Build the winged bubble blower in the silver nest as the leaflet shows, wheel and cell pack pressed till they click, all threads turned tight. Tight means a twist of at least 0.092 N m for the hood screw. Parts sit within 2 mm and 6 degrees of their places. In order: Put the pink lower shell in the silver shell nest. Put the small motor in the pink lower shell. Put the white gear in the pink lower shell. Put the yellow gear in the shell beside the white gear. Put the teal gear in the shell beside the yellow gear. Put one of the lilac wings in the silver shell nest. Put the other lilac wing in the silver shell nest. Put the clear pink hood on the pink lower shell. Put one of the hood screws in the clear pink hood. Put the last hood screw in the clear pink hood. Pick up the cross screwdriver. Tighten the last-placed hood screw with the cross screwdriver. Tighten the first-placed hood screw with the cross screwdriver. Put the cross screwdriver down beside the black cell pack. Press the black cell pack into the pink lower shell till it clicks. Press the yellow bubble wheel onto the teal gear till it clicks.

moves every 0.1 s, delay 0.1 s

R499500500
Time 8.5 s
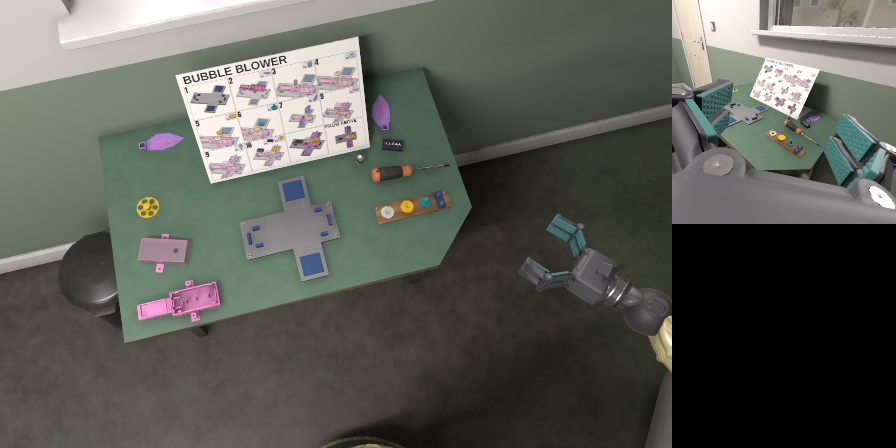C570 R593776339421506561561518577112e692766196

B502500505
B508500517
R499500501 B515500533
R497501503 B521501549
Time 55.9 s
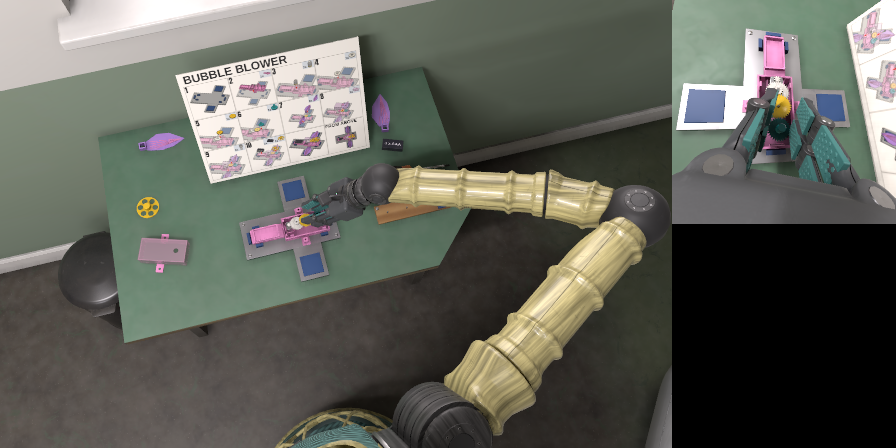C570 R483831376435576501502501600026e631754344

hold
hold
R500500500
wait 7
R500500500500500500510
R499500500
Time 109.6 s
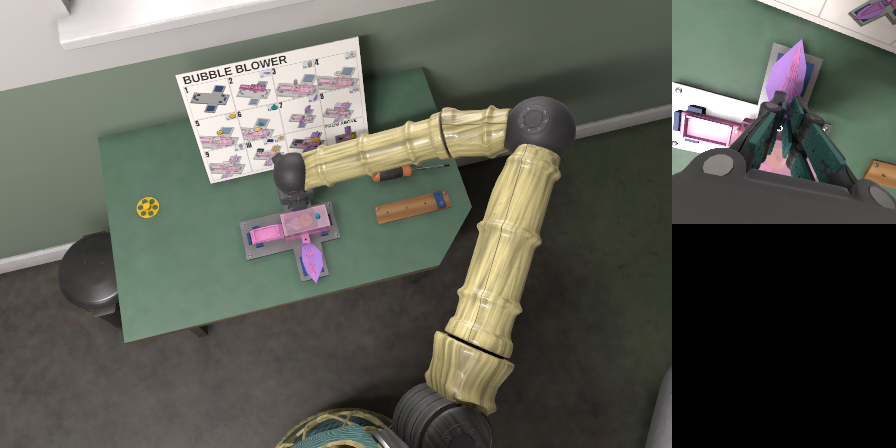C570 R472835386496599516597500525008e582724371

R500501500
R500501500
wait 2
R500501500
hold
R499501501
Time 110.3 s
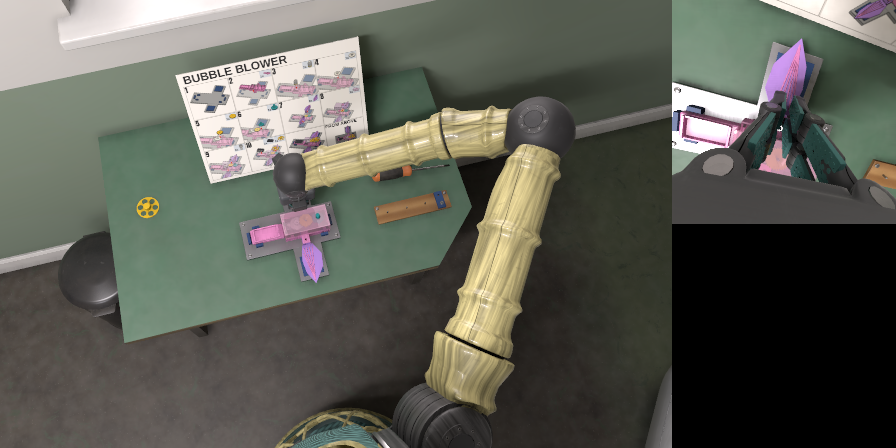C570 R472835386496599516597500525008e582725371

hold
hold
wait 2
R500501501
hold
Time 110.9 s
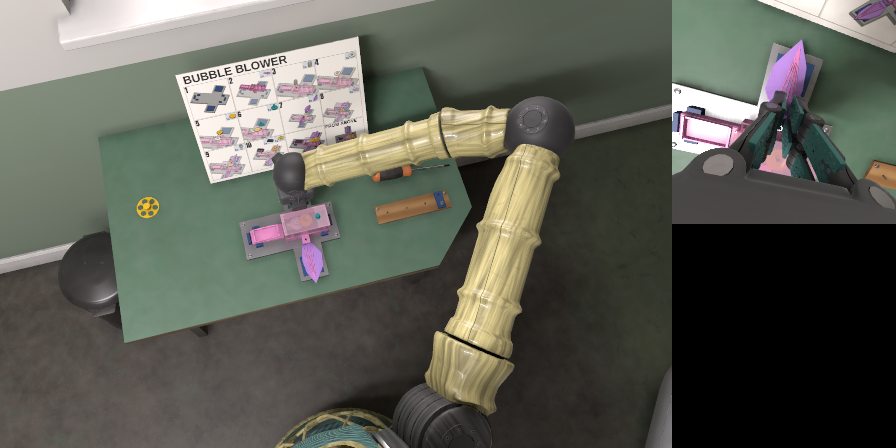C570 R472835386496599516597500525008e582725371

R500501501
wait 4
R499501501
hold
R500501501
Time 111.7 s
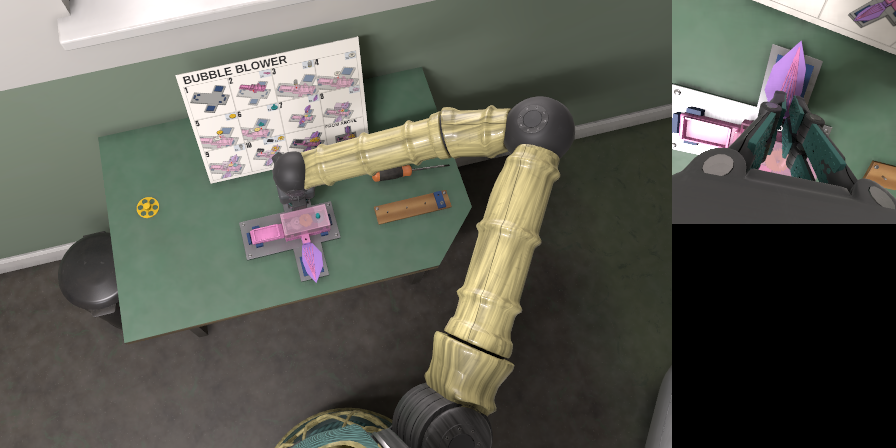C570 R472835387496599516597500525008e581725371

hold
hold
hold
R499498500
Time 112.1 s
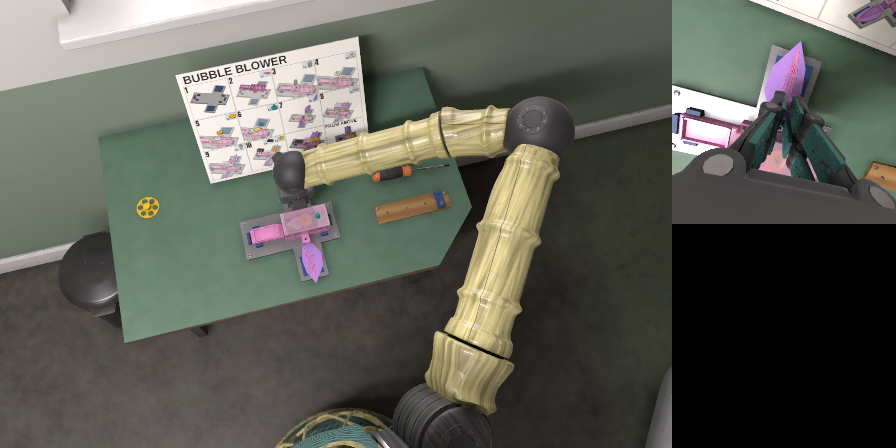C570 R472835387496599516597500525008e582725371

R499496499
R495496498
R491497496
R488499496
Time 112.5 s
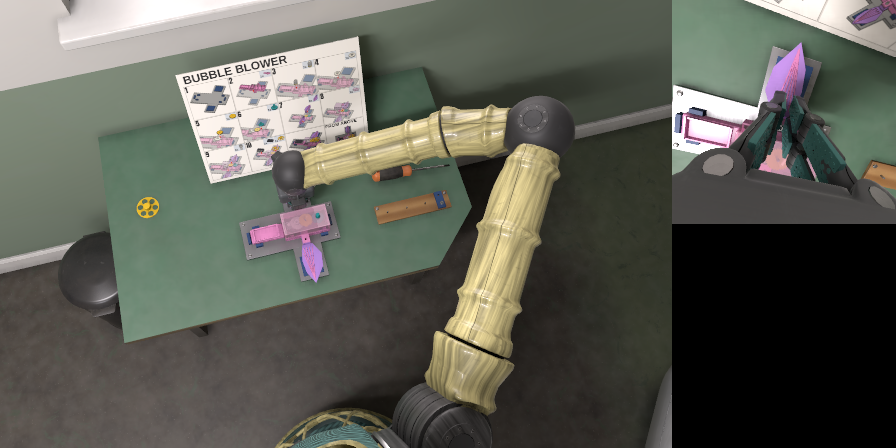C570 R471834387496599516597500524008e580724372

R489500497
R494499498
R498499499
hold
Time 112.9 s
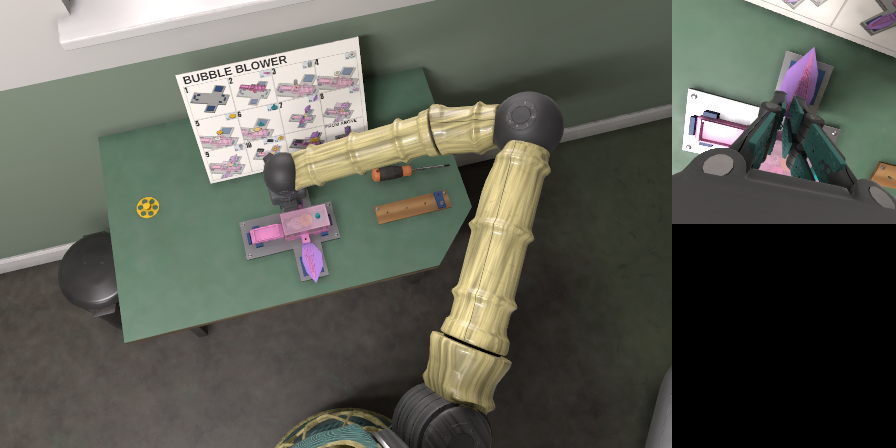C570 R467834386496599516597500524008e577723372

hold
R505500501496500500500
R511501502493500499500
R512502502493500499500
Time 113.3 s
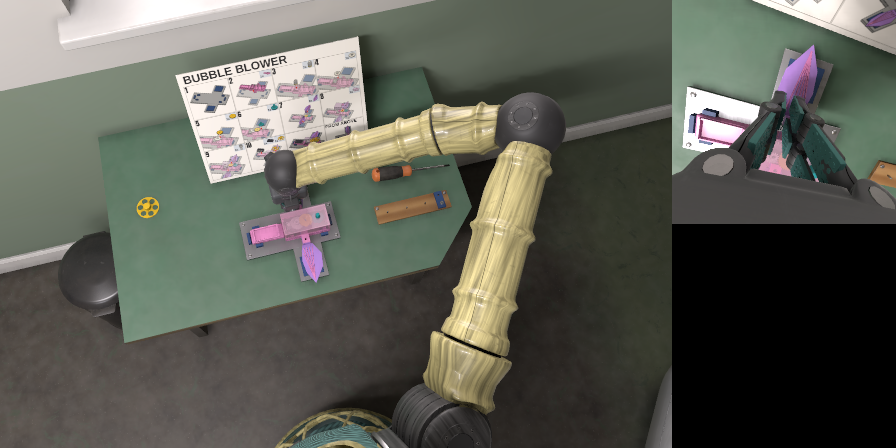C570 R470834386497599511597501525008e579724372

R509502501494500499500
R504501500
R501500500499500499500
hold
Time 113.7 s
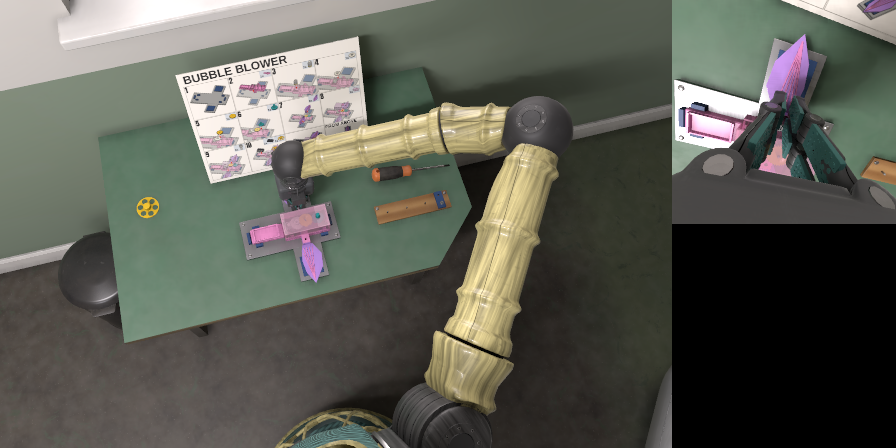C570 R472835387498600506597501525008e581725372

hold
hold
R499501500
R499503500
R500505499
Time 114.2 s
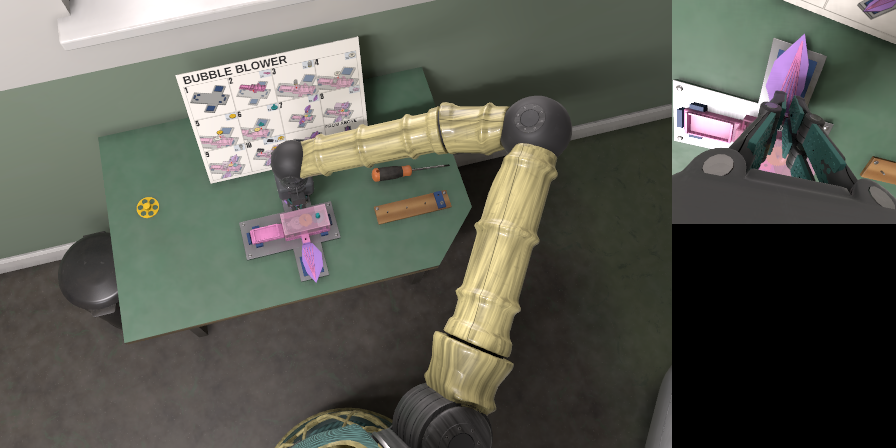C570 R472836387498600505597501525008e580725372

R500505499
R500499499
hold
hold
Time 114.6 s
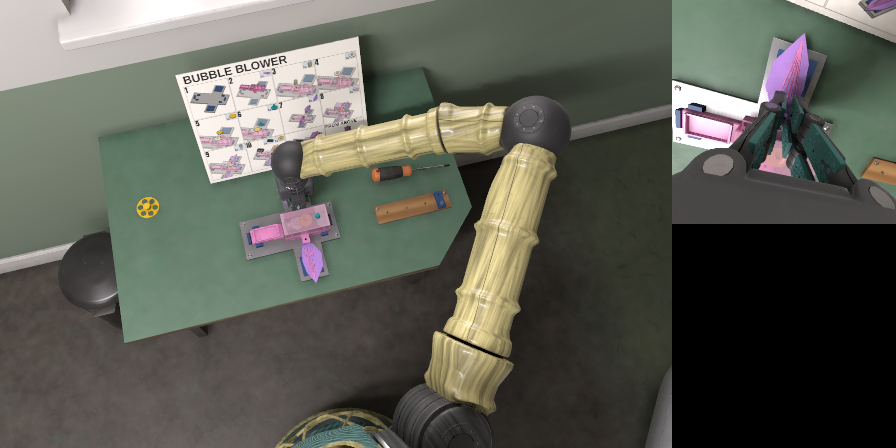C570 R472836387498600505597501525008e580725372

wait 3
R500501500
hold
hold
R500501500
R501501500
hold
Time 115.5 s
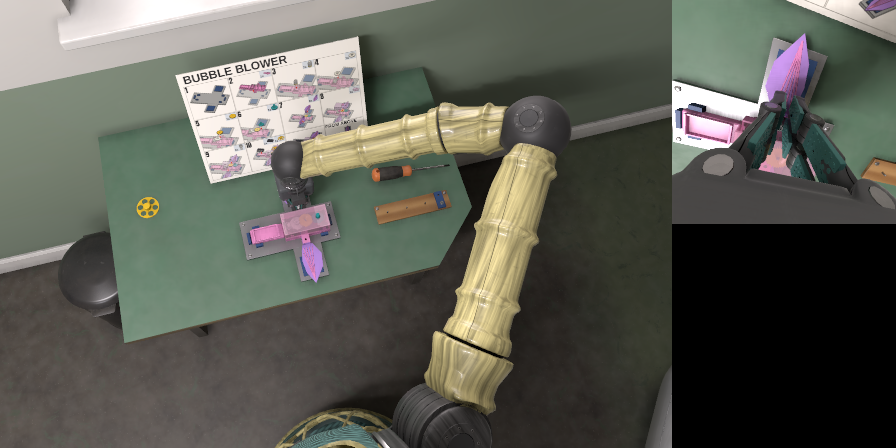C570 R472836387498600505597501525008e581725372

hold
hold
R500499500
R500498500
hold
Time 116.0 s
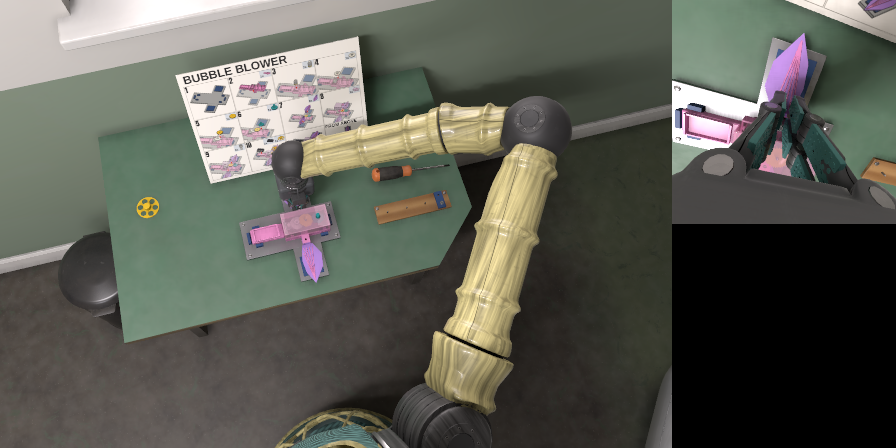C570 R472836387498600505597501524008e581725372

R499499500
R499501500
R500502500
R500501500
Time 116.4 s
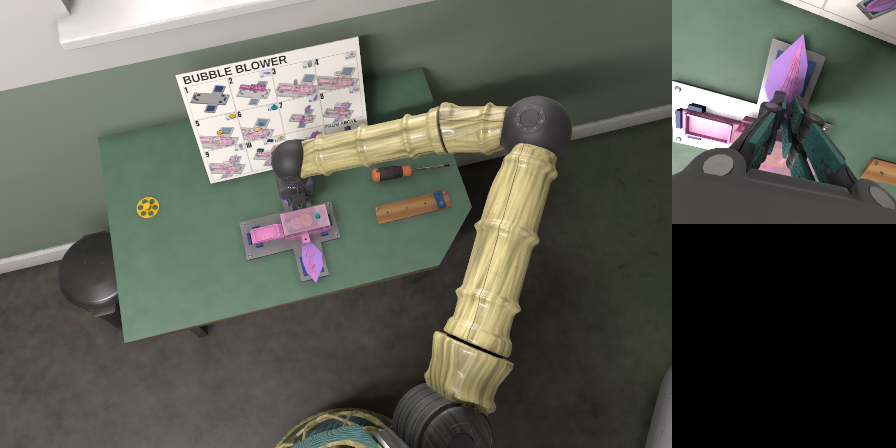C570 R472836387498600505597501525008e581725372

R499501499
R498501499
hold
hold
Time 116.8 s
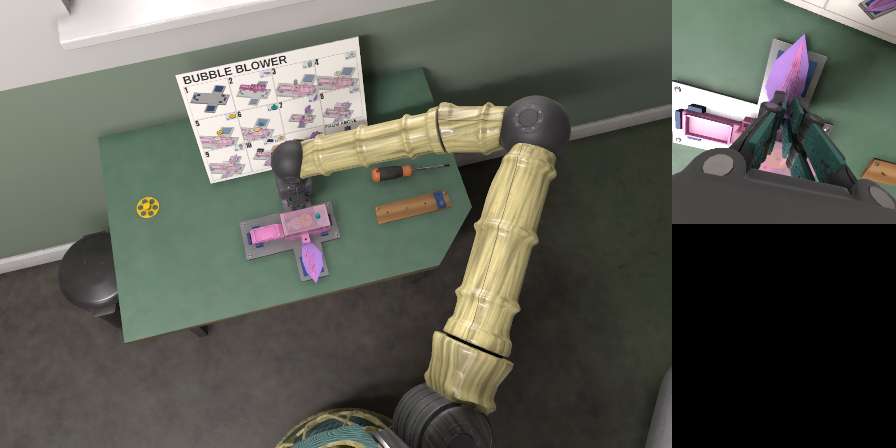C570 R472836387498600505597501525008e580725372

hold
R499499500
R500498500
R500498501
R500499501
R500501501
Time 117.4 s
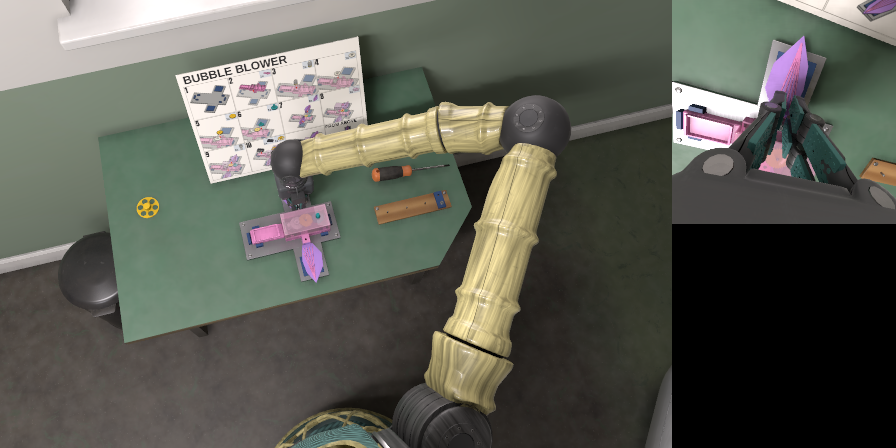C570 R472836387498600505597501525008e580725372

R500502500
hold
R500501499
hold
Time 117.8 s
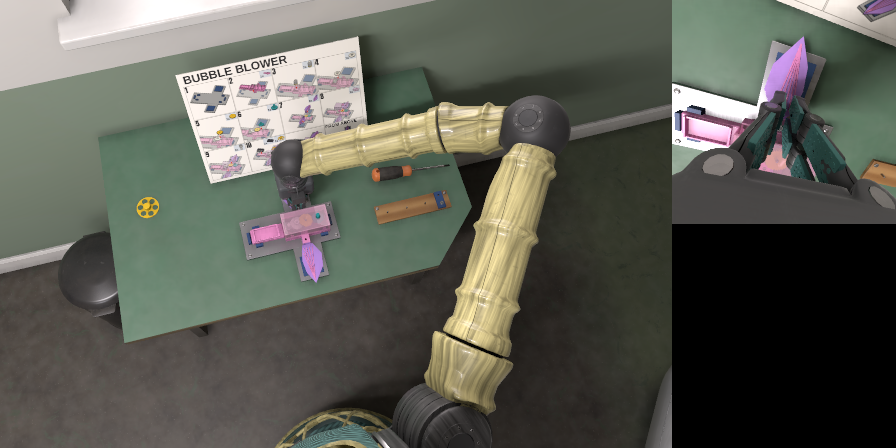C570 R472836388498600505597501525008e580725372

hold
hold
R500499499504500501500
R500499498507500502500
R500498497509500502500
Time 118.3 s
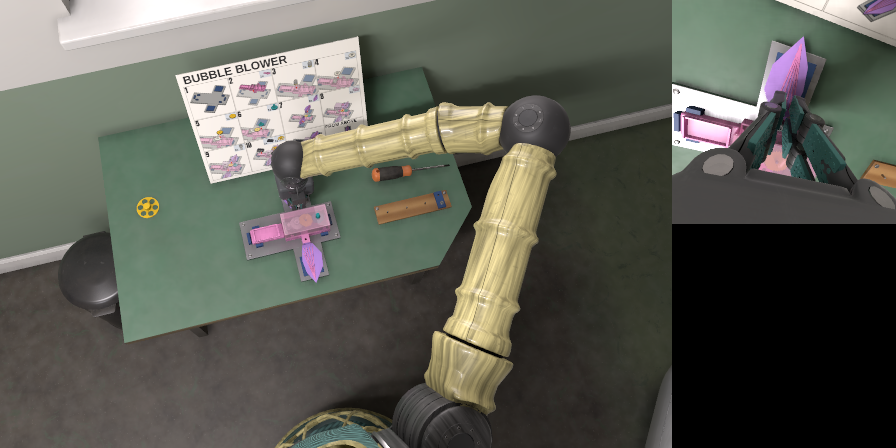C570 R472836387497600509597501525008e581725372

R500498497510500502500
R501498498510500502500
R501498497508500502500
R501500498505500501500
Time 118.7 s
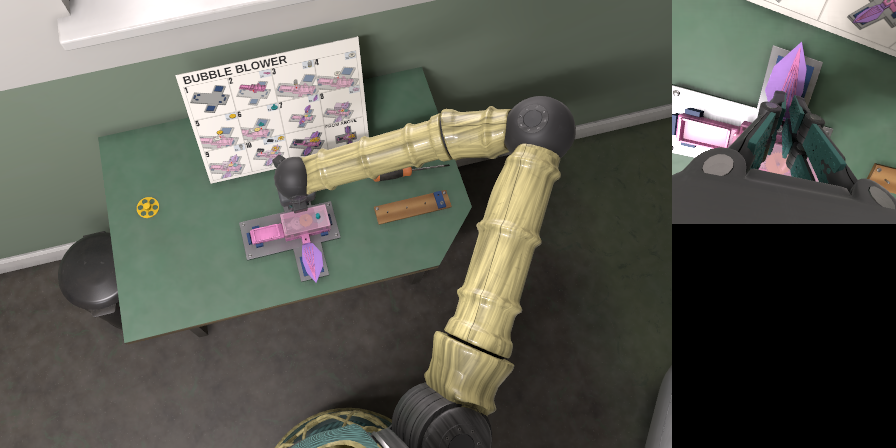C570 R472836386494597523597500525008e582724371

hold
R500502499
R501503499
R501502499
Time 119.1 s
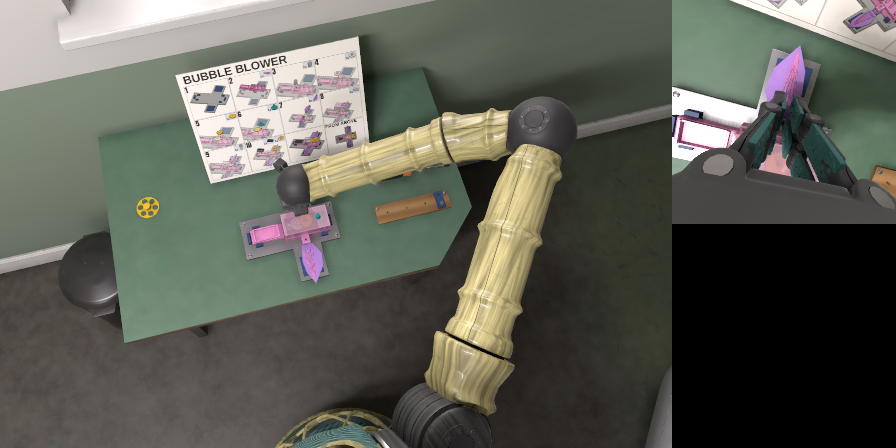C570 R472836386493596526597500525008e582724371

hold
hold
R501501499500500500512
R501500500
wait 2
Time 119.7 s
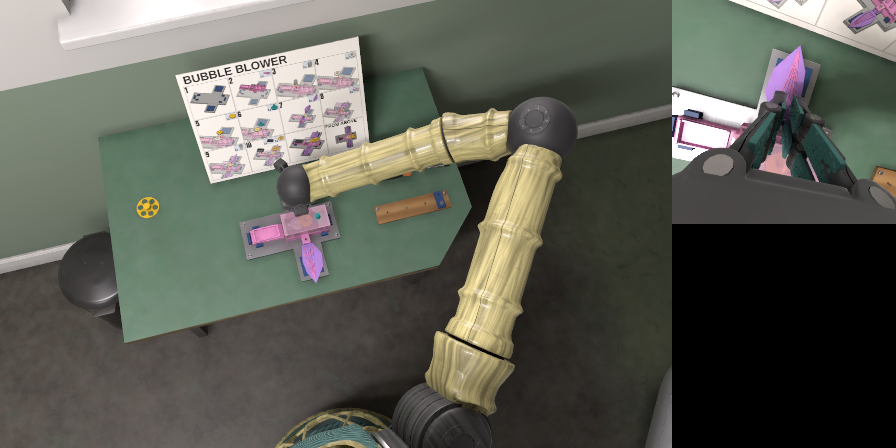C570 R472836386493596526597501525008e583724371

hold
hold
hold
hold
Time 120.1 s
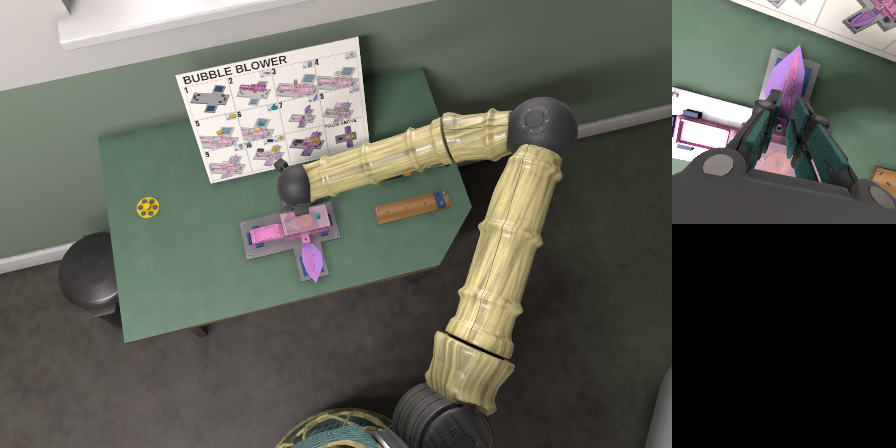C570 R472836386493596526597501525020e583724371

hold
R499487500
R502473500499501500500
R514467499499505500500
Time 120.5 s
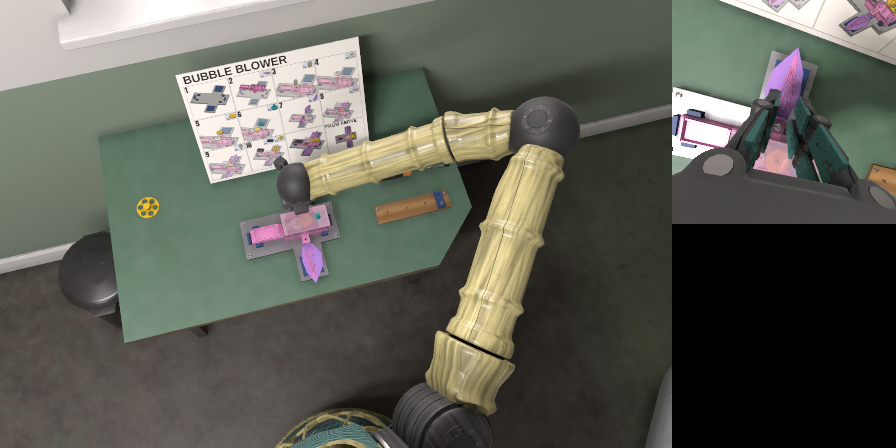C570 R473831387493596526597501524020e585722369

R530469498499511499535
R547477499499517499500
R558486499498521499500
R563493498497522500500e562535470
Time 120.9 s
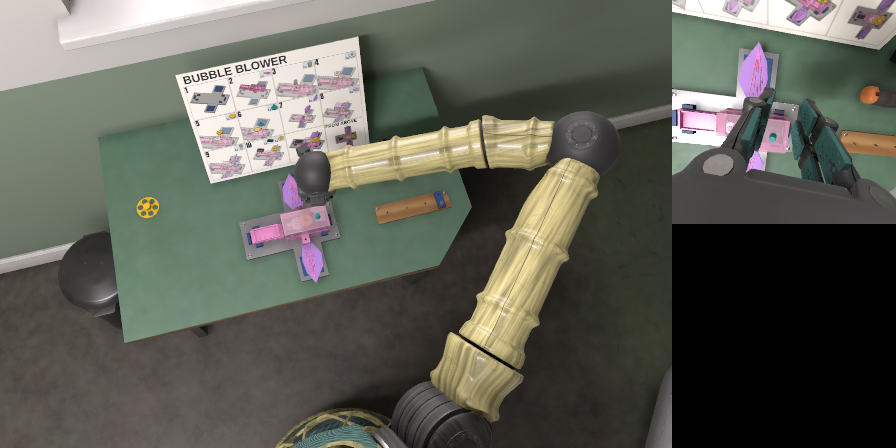C570 R491820386499597525600501502054e605726360

R564496498497523499500e562544467
R561498498498522499500
R557500498498521499500
R555501498498520499500
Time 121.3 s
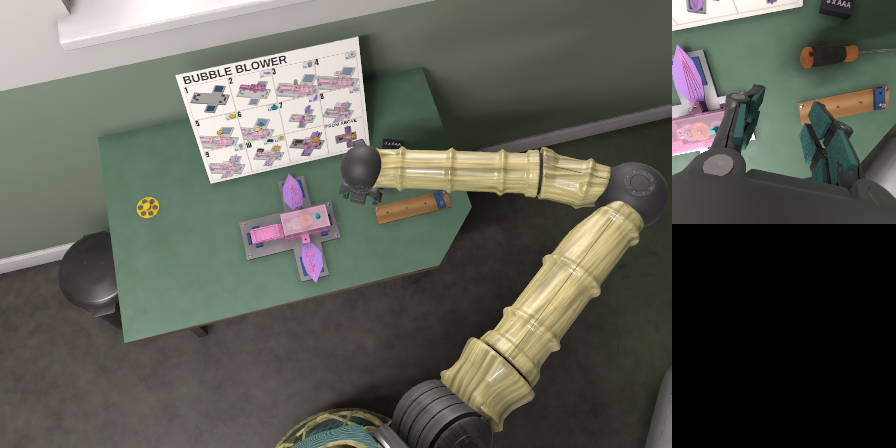C570 R517819385505598520596501470055e630748344

R554503498498519499500
R555505498498520499500e530553460
R558508499498521499500
R559511498498521499500
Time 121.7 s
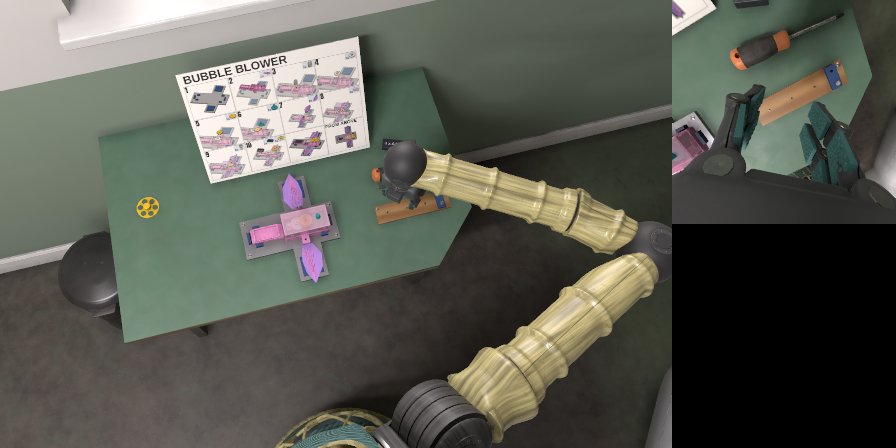C570 R541821384510598515583500444055e644773326

R550518498499518500500
R537526499499513499500
R519527500500507499500
R506523499500503499500
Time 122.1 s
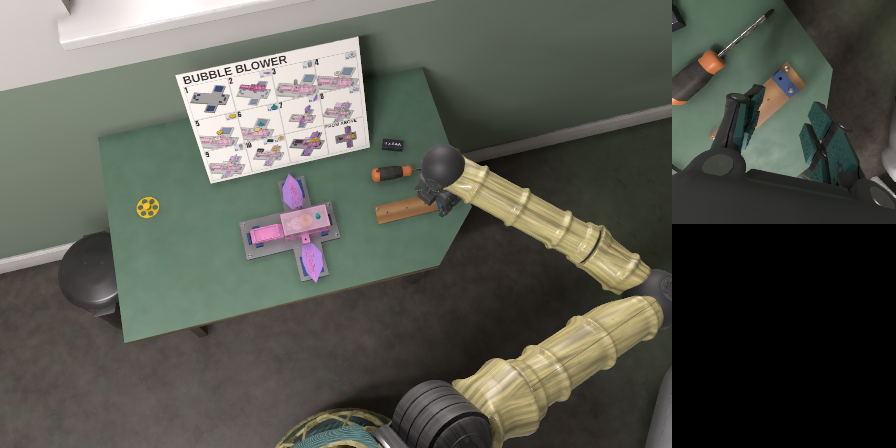C570 R557831384511599511571500429055e650786311

R501513499
hold
hold
R500509500501500500465
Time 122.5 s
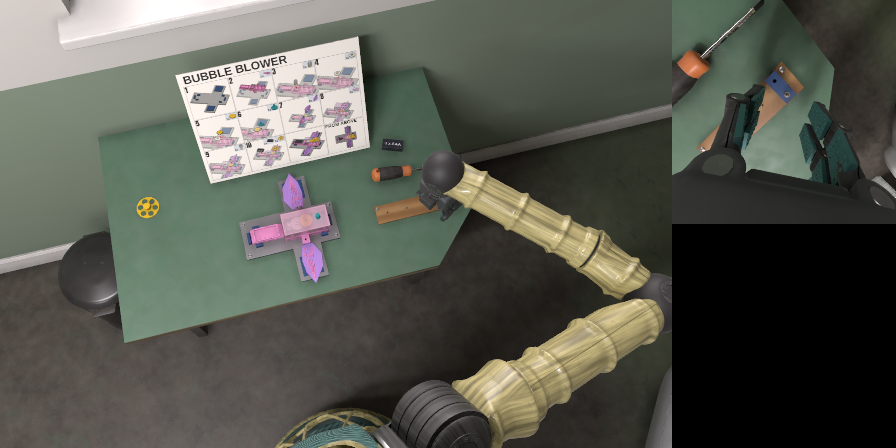C570 R557834384512599511570500428055e650786311

R501518501
R501518501
R500513500
R499507499
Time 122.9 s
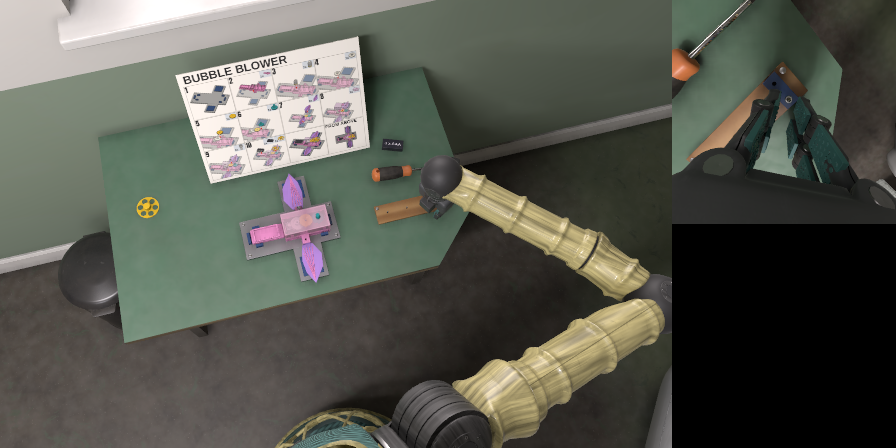C570 R558841384512599512570500428020e650786311

hold
hold
R500499499500500500486
hold
